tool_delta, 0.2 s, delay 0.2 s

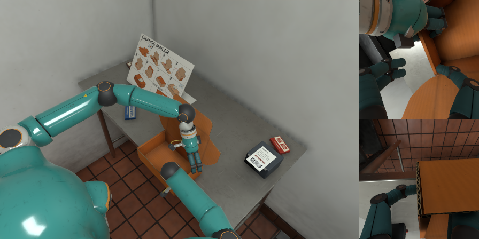R 29 960 474, 19 95 23, -69 -3 72, 5, tips 0 -10 128, 12 13 130, -12 12 130. L 71 845 506, 17 91 -39, -20 41 89, 57, tips 0 42 133, 12 -32 131, -12 -32 131. Base. Camera 972, 1 74 67, 100 -2 0

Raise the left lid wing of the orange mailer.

R501500503500500500495t500504498i500498500m500493497 L571566442496507500492t500492496i500500500m500500500 B500500500
